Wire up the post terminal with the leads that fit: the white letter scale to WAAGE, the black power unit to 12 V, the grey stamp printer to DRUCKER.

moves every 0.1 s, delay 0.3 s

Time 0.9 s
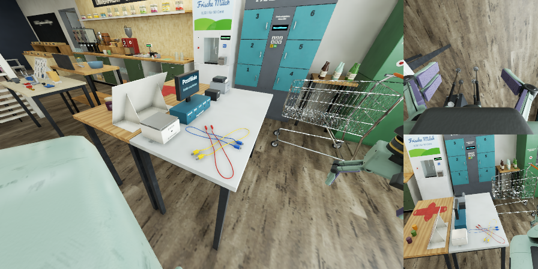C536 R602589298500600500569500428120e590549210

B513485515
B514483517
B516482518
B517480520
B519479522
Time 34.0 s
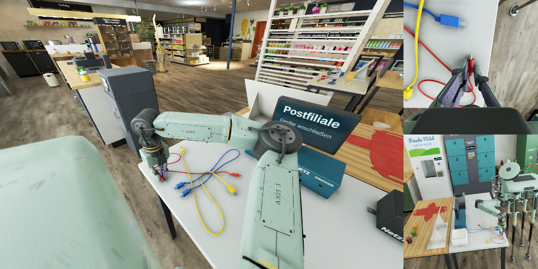C536 R459619338500600500428500431011e547562318

hold
hold
hold
hold
R500495500
R500489500
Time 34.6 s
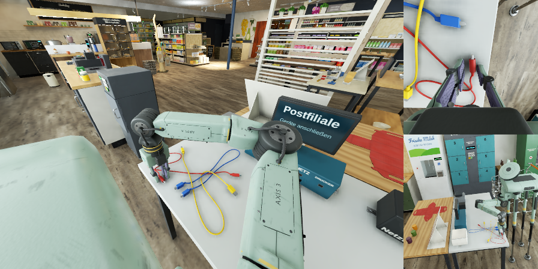C536 R459619338500600500428500431027e547562318

R500479500
R500471500
R501464500
R503460500
R511465498e505487492
R522474496500501499503e514493490
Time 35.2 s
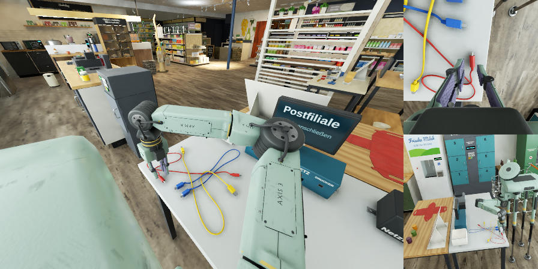C536 R459611338500600500428500431027e546558317

R537487494
R549496492500501500504
R556503490500501500500
R561506489
R562507488499501499500
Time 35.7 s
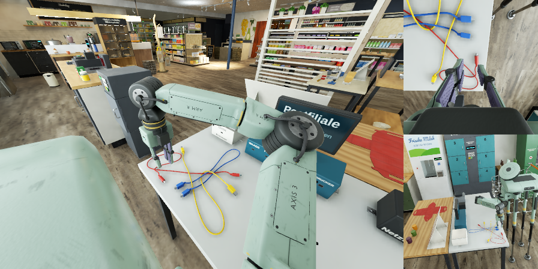C536 R468596336500600500427500431031e553553311

R564508488499502499503e547513457
R562508489e543508452
R559510490499501500500e537499447
R550512491e528501454
R542514492500501499500
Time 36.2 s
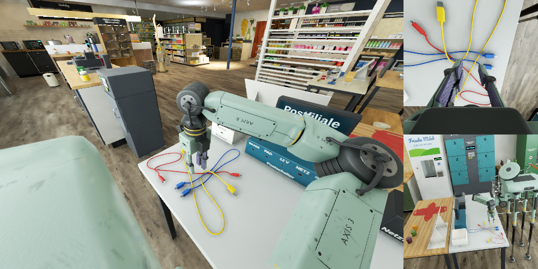C536 R498598331500600501426501433035e578558293

R529516495
R519516497
R510512499
R505507499
R503504500
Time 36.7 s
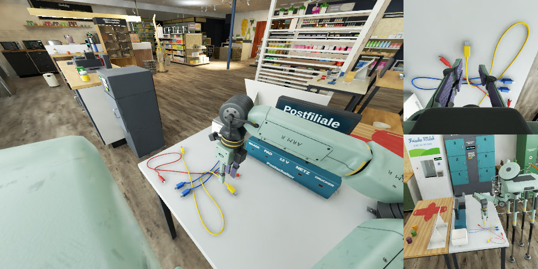C536 R522604326500600501425500434035e592562272

R501502500
hold
hold
hold
R502504498504501504496
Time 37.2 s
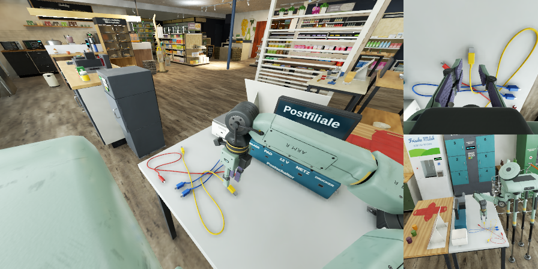C536 R525608326500600501425501434035e594565270

R504508496508501508492
R505513495510501510500
R503516496509501509500
R500517499506501505500
R499514501502500502500
R498510502
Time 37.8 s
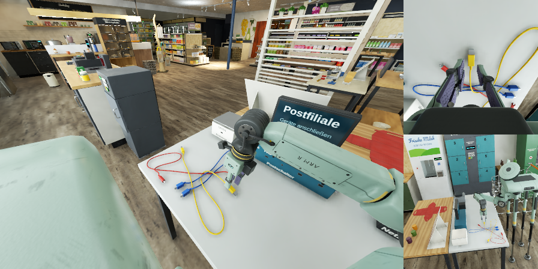C536 R527611325492599510424500435027e598572262

R499507501
hold
R500501500
R500501500500500500473
hold
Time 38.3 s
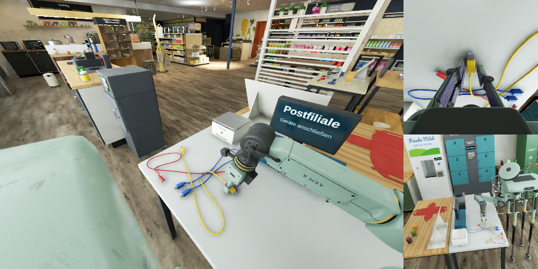C536 R526618325487598515424499435027e600579257

hold
hold
hold
hold
hold
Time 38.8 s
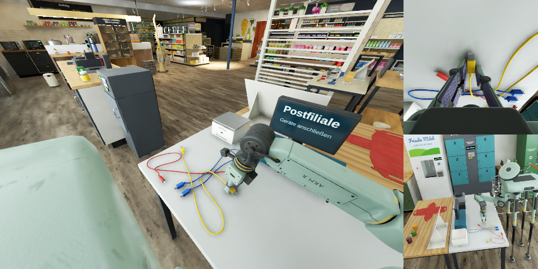C536 R526618325487598515424500435018e600578257

hold
R498495503497498498500
R495488507495495495500
R490478513493487492500
R486470518492480491500
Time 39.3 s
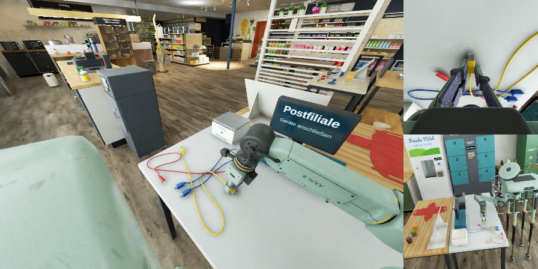C536 R526618325487598515424500435015e600579257

R481465522494472492500e472459543
R477464525497466494500e470464540
R476467528499461496500
R476475528500459499500e474487533
R478483529500457500500e475488527
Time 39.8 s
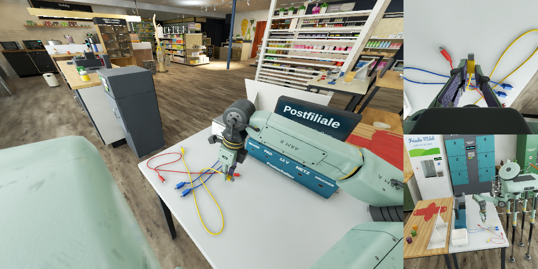C536 R521606332497600501444499417015e591564276

R478486530501455500500e475495528
R478491530501455500500e476506531
R479497529500455500500e476501526
R480504529500455500500e477497521
R482509528501456500500
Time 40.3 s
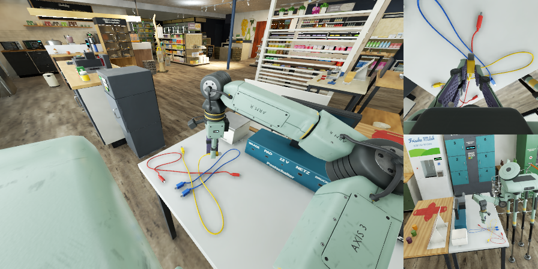C536 R510594345500600499508499400015e577556293

R484514528501456501500
R485520528501457501500e482507517
R485526529501458500500e482506515
R486529529501459500500e482514517
R488533525501465500500e486522516
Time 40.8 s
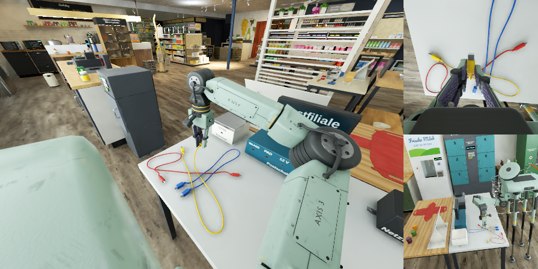C536 R499596361500600499582499443015e565559306

R490535521501473500500e489519512
R493531515501482500500e493516508
R496524510501488500500e497515505
R499516504e501511502
R500509501e502506500
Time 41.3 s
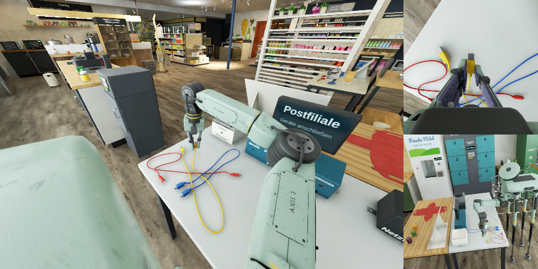C536 R492611375500600499600500504015e556566314

R500504500500500500500e500500500
hold
hold
hold
R500500500500500500513
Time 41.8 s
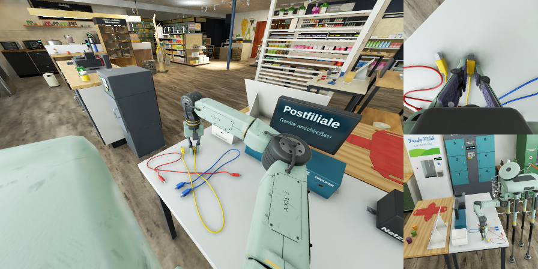C536 R491619377500600500599500515015e555571316

hold
hold
hold
hold
hold
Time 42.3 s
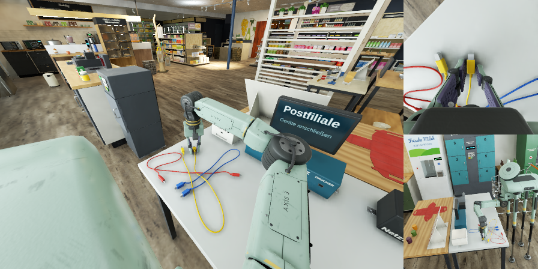C536 R491619378500600500599500515026e555570316

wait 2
R500496500
R500491500
R501483499
R502478499500502500500
R508475496500507500500
R515477493500513501496
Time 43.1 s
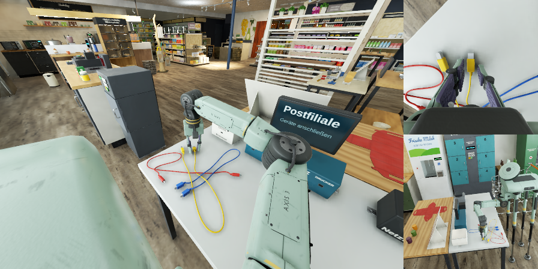C536 R491616377500600500599500515028e555569316

R526484487500522501500
R535492482500530500494
R543498478499537500500
R547501476499541500497
R546503476499541500500
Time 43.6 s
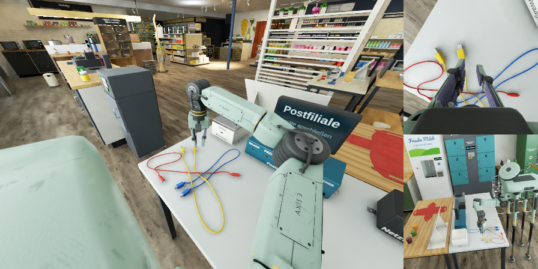C536 R497606374499600500600501497024e559564312

R545504477500539500500
R537506481500533500500
R530508485499526500500
R518510491499516500500
R510510495499508500497
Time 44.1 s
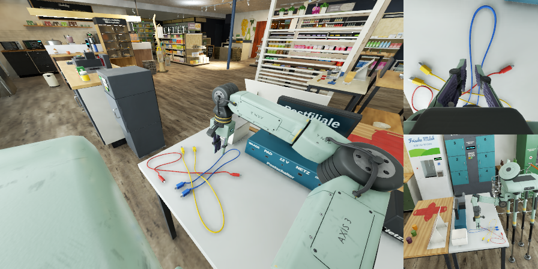C536 R522607362500600501571501429018e578561295

R504508498500503500500
R501506500
R500503500
hold
hold
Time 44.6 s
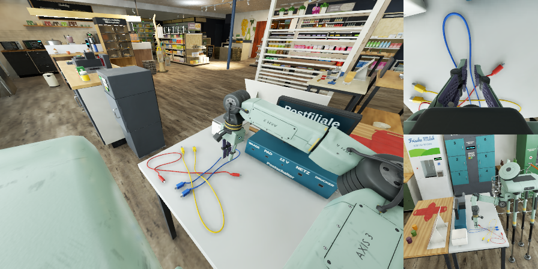C536 R529611358500600501554501416015e584562287

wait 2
R499505501
R499510501499500500500
R499515501
R500516501
R500514500500500499500
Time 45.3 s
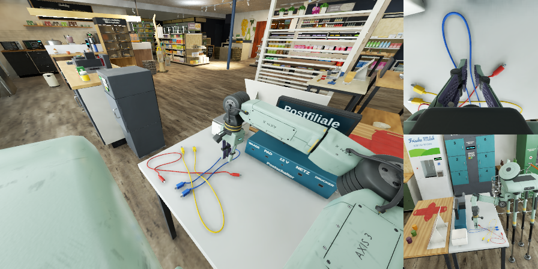C536 R529613358500600500554501416015e584563287

R500509500
R500504500
hold
R500502500500500500485
hold
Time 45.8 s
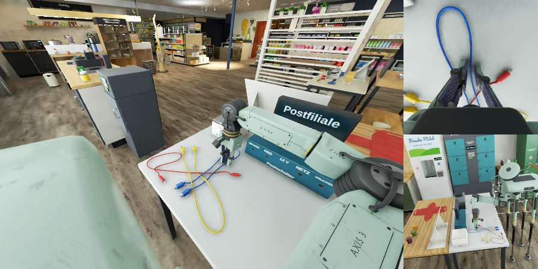C536 R528619358500600500554499416015e584566288

hold
hold
hold
hold
hold
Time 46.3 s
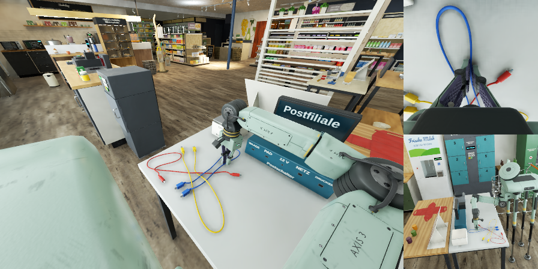C536 R528619358500600500554500416004e584566288

hold
hold
hold
hold
hold
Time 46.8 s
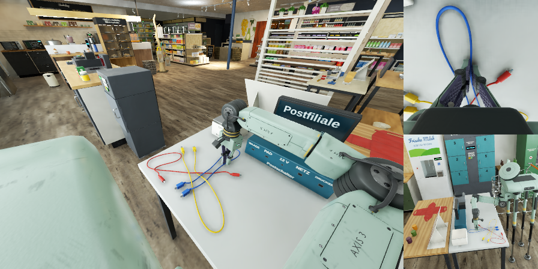C536 R528619358500600500554500416003e584566288

hold
hold
hold
hold
hold
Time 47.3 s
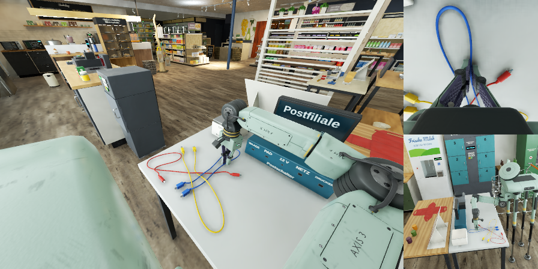C536 R528619358500600500554500416003e584566288

hold
hold
hold
R500497498
R498493497
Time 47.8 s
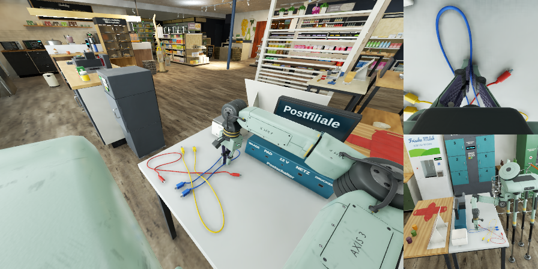C536 R528619358500600500554500416003e584566288

R496486495500499500500
R495480493
R494474490
R493471489
R492471489
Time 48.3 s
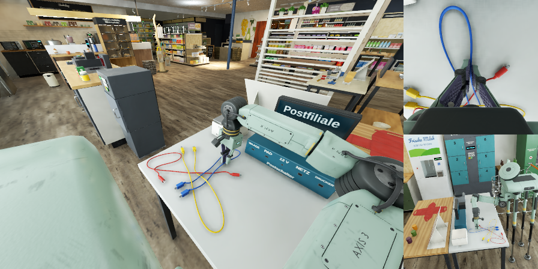C536 R527615357500600500555500416003e584564288

R493470489500499500500
R493472489
R494473490
R494474491
R495475492
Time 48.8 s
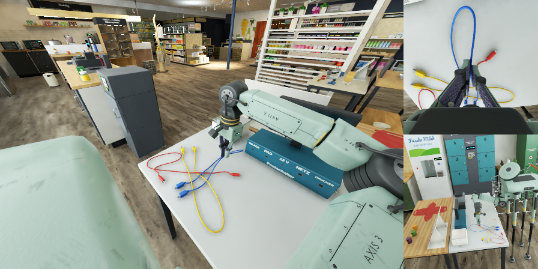C536 R524600351500600500555500417003e583557286

R494475492
R494476492
R494475492
R495476492
R496475493
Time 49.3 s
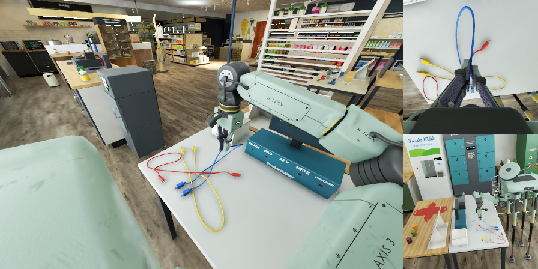C536 R521588347500600500555500417003e581550284

R496475494
R497474496
R498474496
R499473497
R499474497
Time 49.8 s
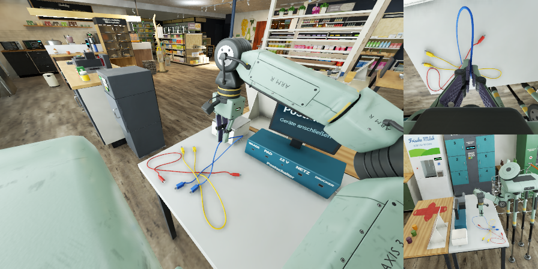C536 R518574343500600500555500417003e578544283

R499474497
R499474497
R499476498
R499480499
R499486499
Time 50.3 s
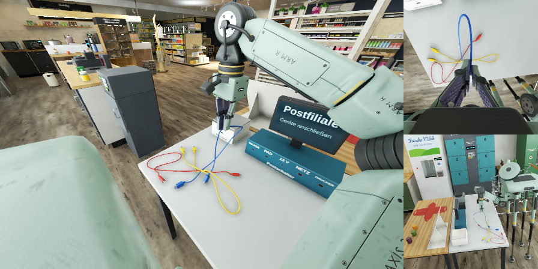C536 R518560341500600500555500417003e574538282

R499491499
R500496499
Re499497498
hold
hold
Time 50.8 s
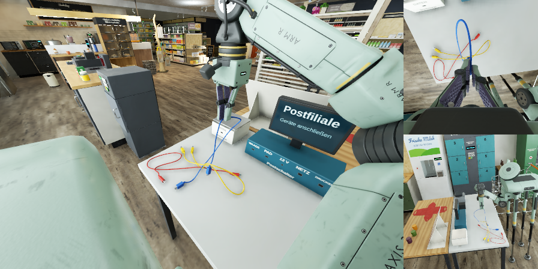C536 R518552341500600500556500417003e571534282

hold
hold
hold
hold
R499500497
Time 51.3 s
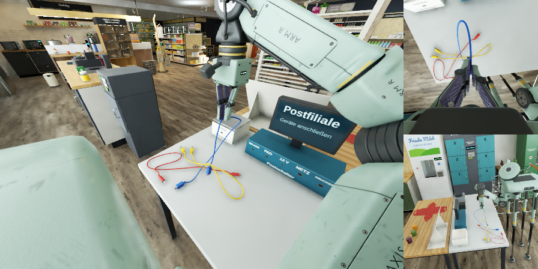C536 R518552340500600500556500417003e571533282

R498501492
R497502486
R496503480
R495504477
R494504476
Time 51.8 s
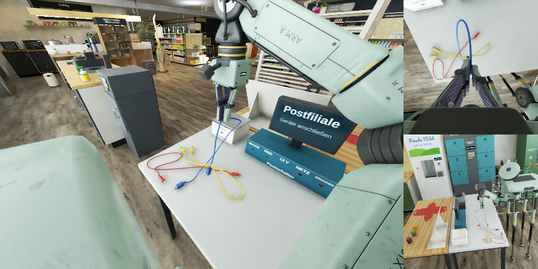C536 R517552338501600500555500417003e571533281

R494504475
R494504475
R494504476499500501500
R495503478
R496502483
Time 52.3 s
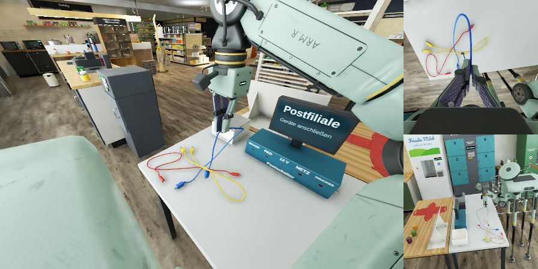C536 R514554326501600500556500417003e575534275

R498502489
R499501494
hold
hold
hold
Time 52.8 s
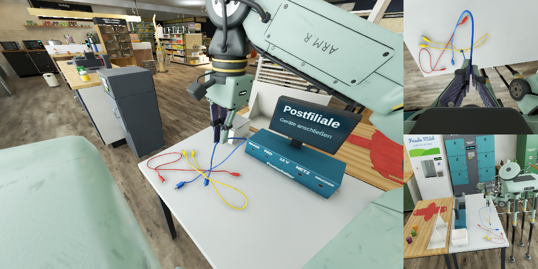C536 R512556317500600500555500417003e578534271

hold
hold
hold
hold
hold
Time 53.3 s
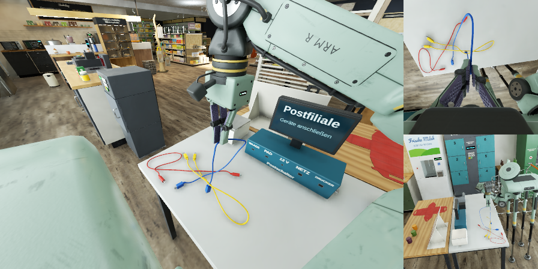C536 R512556317500600500555500417003e578534270

hold
R500500501
R500501503500498500500
R501503505500495500500
R503506510500490500500
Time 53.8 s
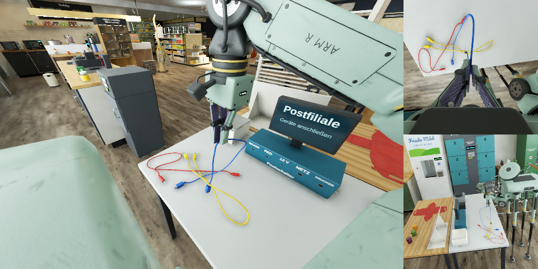C536 R512556317500600500555500417003e578534270

R505509514500486500500e502511512
R507511519500483500500
R508513522501481500500
R508514524501481500500
R509515526501482499500
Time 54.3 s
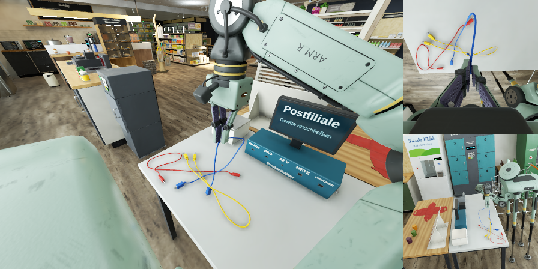C536 R514559322500600499568500427003e579537274

R510514527501483499500e499514515
R510515527500484500500e499511511
R510516528500485500500e499503504
R510517527501486500500e499501503
R510517525501489500500
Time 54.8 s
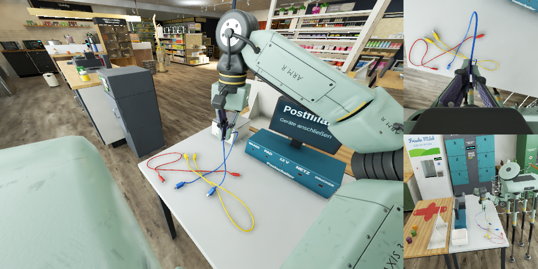C536 R518565334500600500586500450003e579546283

R511520523501492500500
R511523521501495500500e501503500
R510525519e502499496
R511525518
R511526518
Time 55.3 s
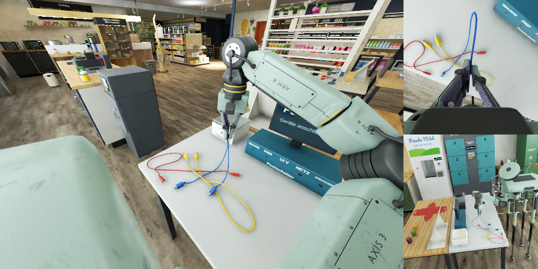C536 R524576348500600500596500471003e579551287

R511527517
R509525515500501500500
R508524511500503499500
R507523509501505499500
R506522506501506500500
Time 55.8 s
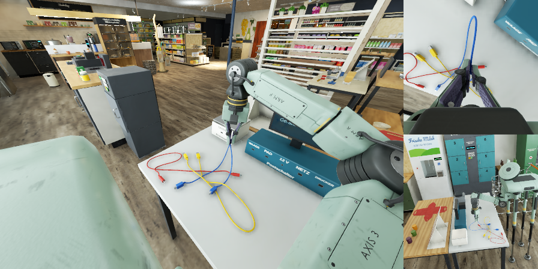C536 R529589357500600500596500472003e580554288

R506521504500506500500
R505521504500507500500
R505522504500507500500
R506522504500507500500
R506521503500507500500
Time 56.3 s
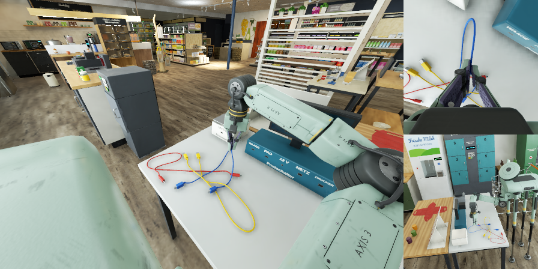C536 R533601361500600500593500463003e582560289

R506521503500507500500
R505521504501507500500
R505519503500506500500
R504516503500505500500
R503512502500504500500
